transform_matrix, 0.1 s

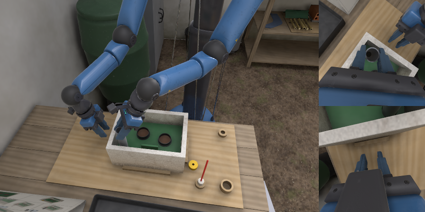R 591 -244 98, -7 30 -95, 97 24 0, 28. L 624 -133 195, 35 -42 -84, -77 -64 0, 31. Base. Camera 968 183 850, -60 -26 -76, -38 93 -2
right matrix: -0.226 0.972 -0.071 0.591 0.923 0.237 0.302 -0.244 0.310 0.003 -0.951 0.098; gripper: 0.028
left matrix: 0.533 -0.771 0.347 0.624 -0.644 -0.636 -0.424 -0.133 0.548 0.002 -0.837 0.195; gripper: 0.031
base: 0.000 0.000 0.000

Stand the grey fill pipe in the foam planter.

right matrix: -0.226 0.972 -0.070 0.591 0.923 0.237 0.302 -0.244 0.310 0.003 -0.951 0.098
left matrix: 0.534 -0.771 0.347 0.623 -0.644 -0.636 -0.424 -0.133 0.548 0.003 -0.837 0.192; gripper: 0.025
